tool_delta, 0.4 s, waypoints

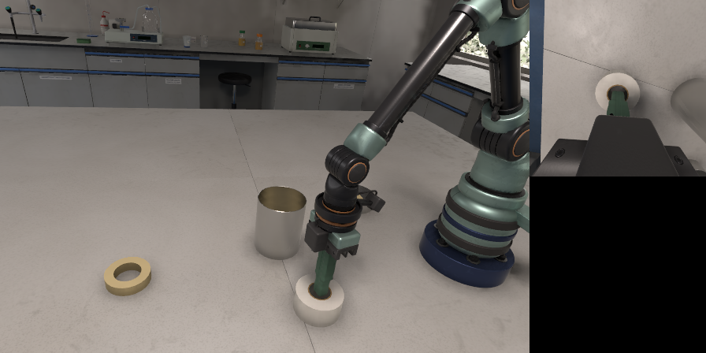R 131 439 435, 0 100 0, -42 0 91, 0. Camera 488, 4 47 88, 100 -8 0

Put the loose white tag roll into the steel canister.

R501500518500500500527
